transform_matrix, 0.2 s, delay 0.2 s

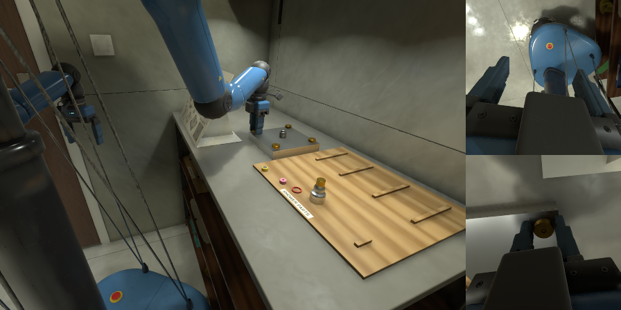R 560 -291 49, 0 0 -100, 71 71 0, 34. L 243 260 46, 0 0 -100, 25 -97 0, 94. Base. Camera -293 -485 377, 84 29 -46, 33 -94 1
right matrix: -0.707 0.707 -0.002 0.560 0.707 0.707 0.002 -0.291 0.002 0.000 -1.000 0.049; gripper: 0.034
left matrix: 0.969 0.247 -0.003 0.243 0.247 -0.969 0.001 0.260 -0.003 -0.002 -1.000 0.046; gripper: 0.094
base: 0.000 0.000 0.000

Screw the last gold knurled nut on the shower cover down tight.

right matrix: -0.623 0.782 -0.002 0.560 0.782 0.623 0.002 -0.291 0.002 0.000 -1.000 0.049; gripper: 0.000
left matrix: 0.969 0.247 -0.003 0.242 0.247 -0.969 0.002 0.260 -0.003 -0.002 -1.000 0.046
